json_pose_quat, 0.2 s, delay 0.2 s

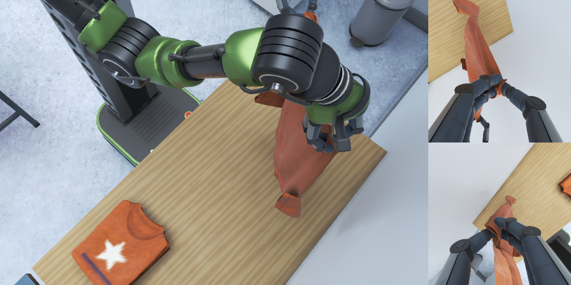R 759 -53 548, 26 0 -97, -69 -70 -18, 0, tips 0 -8 145, 12 0 146, -12 3 146. L 568 141 546, 67 0 -74, 43 82 39, 0, tips 0 4 145, 12 -4 147, -12 -7 148. Base. Camera 749 -345 1102, -23 26 -94, 74 67 1
{"right": {"position": [0.759, -0.053, 0.548], "rotation": [0.049, -0.914, 0.384, -0.120], "gripper": 0.000, "thumb": [0.000, -0.008, 0.145], "index": [0.012, 0.000, 0.146], "middle": [-0.012, 0.003, 0.146]}, "left": {"position": [0.568, 0.141, 0.546], "rotation": [0.341, 0.283, 0.890, 0.108], "gripper": 0.000, "thumb": [0.000, 0.004, 0.145], "index": [0.012, -0.004, 0.147], "middle": [-0.012, -0.007, 0.148]}, "base": [0.000, 0.000, 0.000]}

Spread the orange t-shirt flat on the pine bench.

{"right": {"position": [0.759, -0.059, 0.524], "rotation": [0.049, -0.914, 0.384, -0.121], "thumb": [0.000, 0.025, 0.123], "index": [0.012, -0.026, 0.130], "middle": [-0.012, -0.023, 0.131]}, "left": {"position": [0.563, 0.140, 0.523], "rotation": [0.342, 0.283, 0.890, 0.108], "thumb": [0.000, -0.029, 0.122], "index": [0.012, 0.022, 0.131], "middle": [-0.012, 0.022, 0.131]}}
